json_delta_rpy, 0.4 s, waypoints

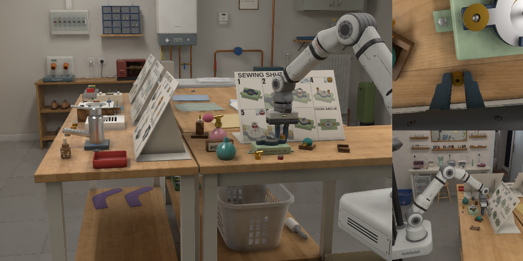R 627 144 16, 1 0 -100, 17 99 0, 17. Base. Camera -945 974 460, 93 -29 -22, -30 -95 0

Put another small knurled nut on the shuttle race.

{"arm": {"position": {"x": -0.4, "y": 0.8, "z": 42.3}, "rotation": {"roll": 0.0, "pitch": 0.0, "yaw": 19.9}, "grip": 0.00}}
